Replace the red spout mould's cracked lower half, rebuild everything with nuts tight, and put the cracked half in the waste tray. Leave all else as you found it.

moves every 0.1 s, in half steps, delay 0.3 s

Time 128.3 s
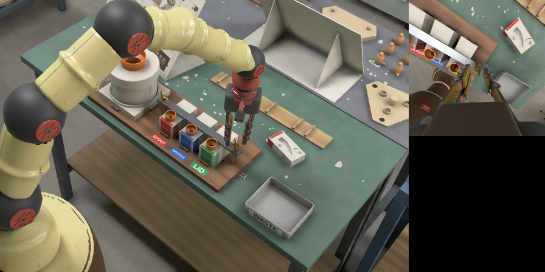C548 R543797519501600500600499500032e473667468

R498514498
hold
hold
hold
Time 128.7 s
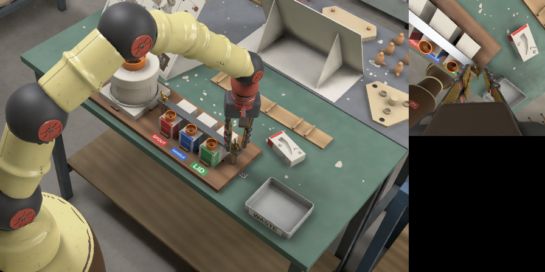C548 R543801519501600500600499503031e475669469

hold
hold
hold
hold
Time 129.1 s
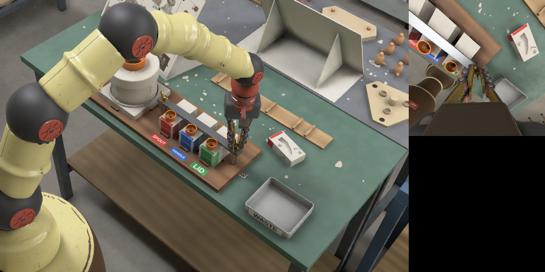C548 R543801519501600500600499503015e475669469

hold
R496498498500508500500
R496498498500546500500
R496498498500590500500
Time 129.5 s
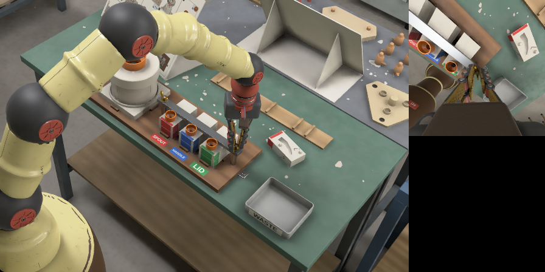C548 R543801519501600500600499503014e475668469

R498498498502612500500
R498498498502616500500
R498498498502614502500
R498498498502614502500
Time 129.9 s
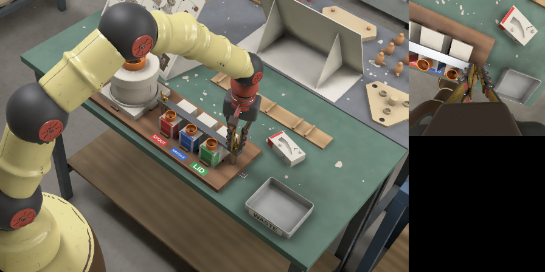C548 R543801519501600500582499442014e474668469

R498498498502614502500
R498498498502614500500
R498498498502616500500
R498498498502616500500
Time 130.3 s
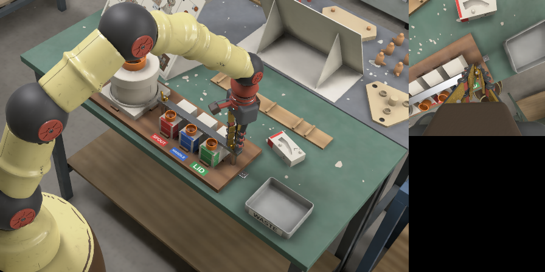C548 R543801519501600500522500402014e475669469

R498498498502614500500
R500498498502614500500
R500498498502616500500
R498498498500608500500
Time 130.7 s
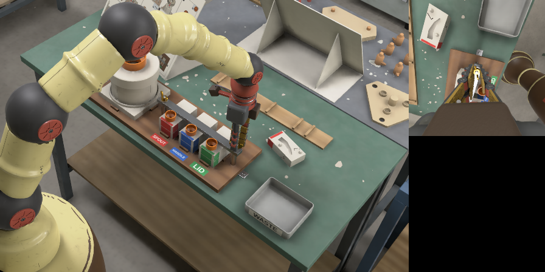C548 R543801519501600500433501425014e475669469

R498498498500568500500
R498498498502528500500
hold
hold
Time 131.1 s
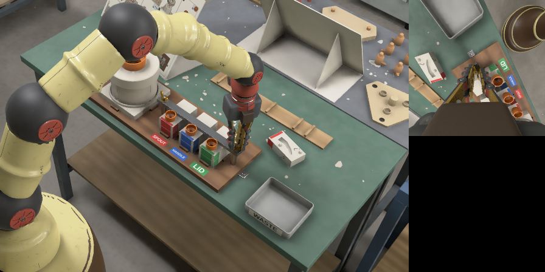C548 R543801519501600500403501475015e475669470

R498498496500504500514
hold
Re509498507
hold
hold
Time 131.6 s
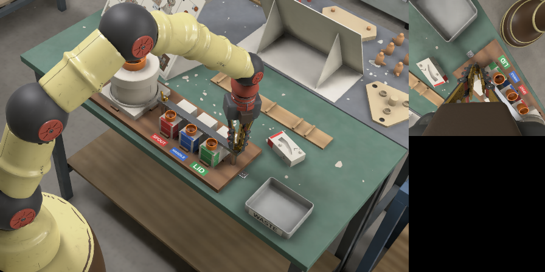C548 R543801519500600500403500477015e475669469

hold
R500494500
R500482500
R502468500500498500500
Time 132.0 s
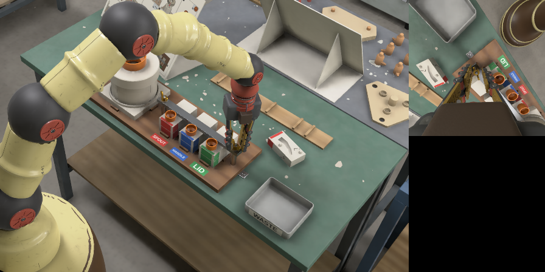C548 R543801519501600500402501479029e475668469

R516452504500496498500
R535446512500492500540
R562462523500488500540
R583490533500484500540
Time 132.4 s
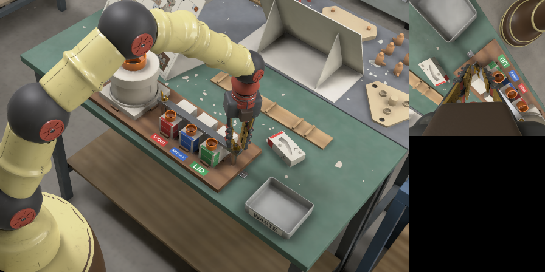C548 R544796520501600500403501477029e474666469

R591516536500480500540
R589528535500478500540
R579540530502478498534
R573548530502476498500
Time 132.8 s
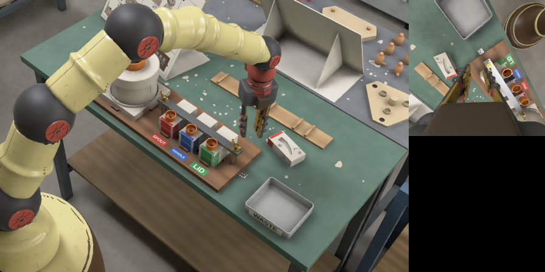C548 R560793526500600500406500467042e483675473

R568552527500476498500
R564550527500478498500
R546538519502484498500
R527522511502490496500
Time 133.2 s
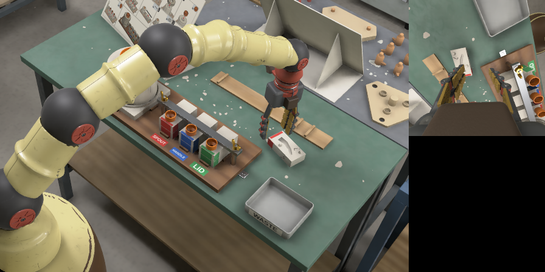C548 R575801533500600500412500453073e496693479

R510506503502496496500
hold
hold
R500498500
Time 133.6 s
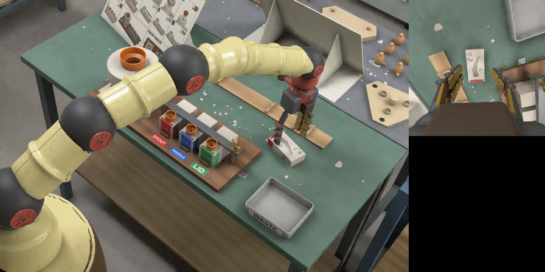C548 R584809536500600500417500444076e500703482

hold
R498500500
R498510498
R498524498
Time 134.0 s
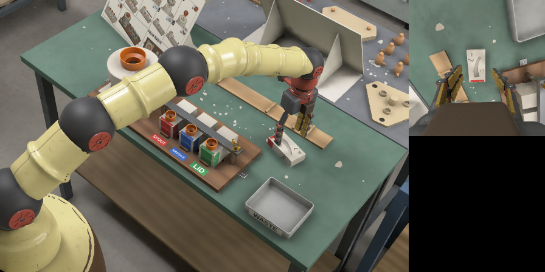C548 R584809536501600500417501444076e501703482

R498540498
R498546500
R498538500
R498522498
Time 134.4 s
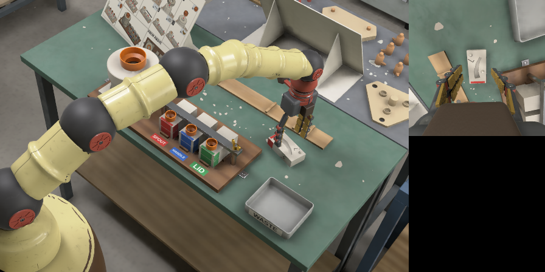C548 R585813536501600500417501444076e502706482

hold
R496498498
hold
R498498498500500500469
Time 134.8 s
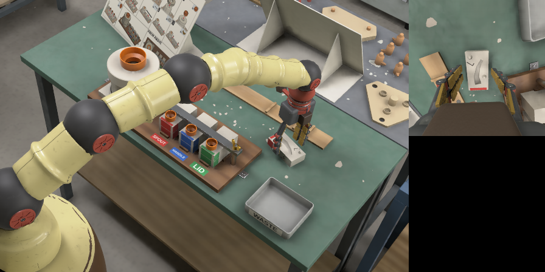C548 R585821536501600500417501444076e502710483

R498498498
hold
hold
hold
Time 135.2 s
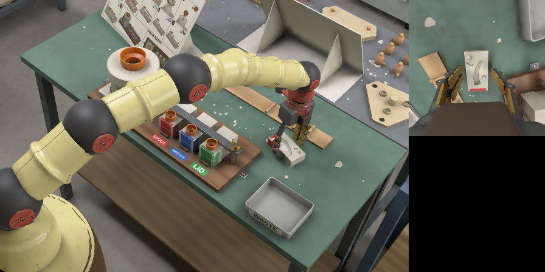C548 R585821537501600500417501444076e503710483

hold
hold
hold
hold
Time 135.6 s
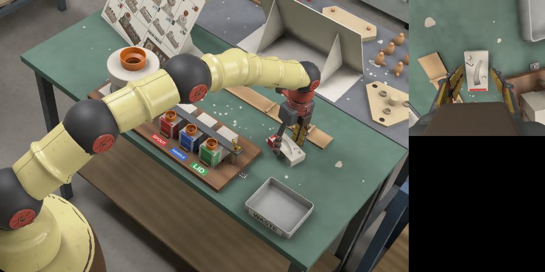C548 R585821537501600500417501444064e502710483

hold
hold
hold
R498494498
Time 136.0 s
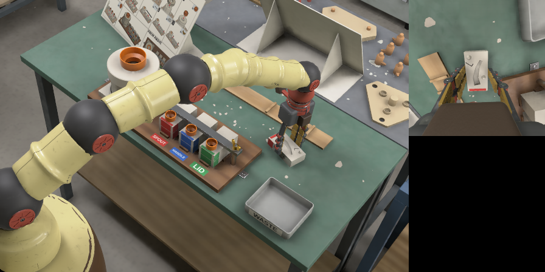C548 R584821537501600500417501444055e502710483

R498482498
R497468494
R489454469500496500500
R480450440500490500500
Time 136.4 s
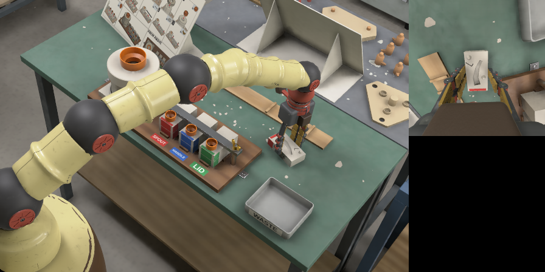C548 R584821536501600500417501444055e502709483

R477452415500488500500
R474460405500488500500
R472468403500486502500
R474470403498484502500
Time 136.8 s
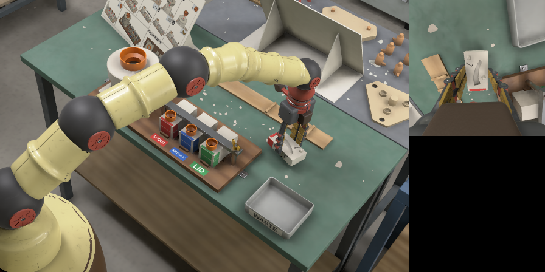C548 R581811526502600501421502439055e499695476

R474472401498484502500
R472474401498484502500
R472476403498486502500
R475480411498486500500
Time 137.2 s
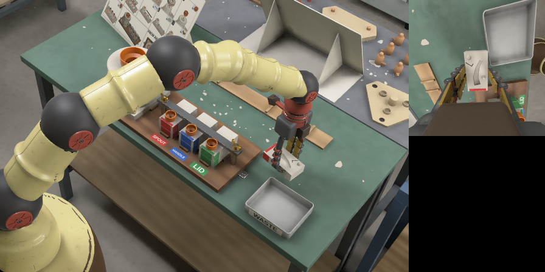C548 R576806508501600501427502432055e494682464

R481486434498488500500
R488490459498492500500
R494494481
hold
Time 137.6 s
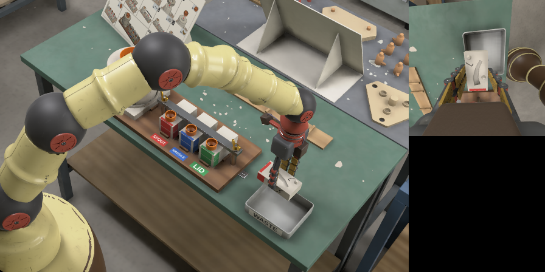C548 R571802488501600501435502424055e489673455

R496496500
hold
hold
hold
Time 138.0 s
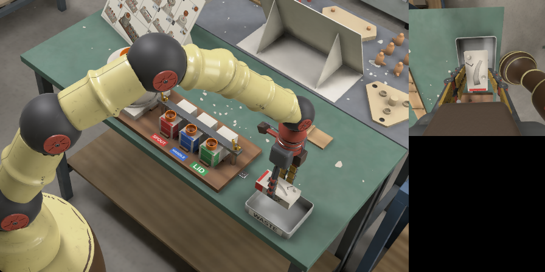C548 R570802484501600500436501423055e489673454

R496496502
R496496504
hold
R496494500
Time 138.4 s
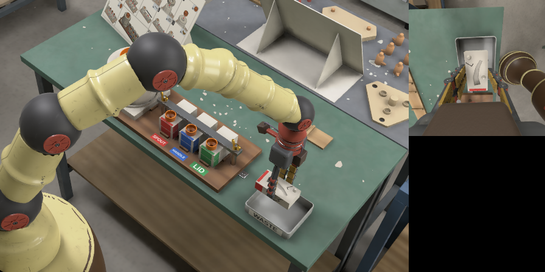C548 R570802484501600500436501423055e489672453

hold
hold
R505502494
R513512489502500500500
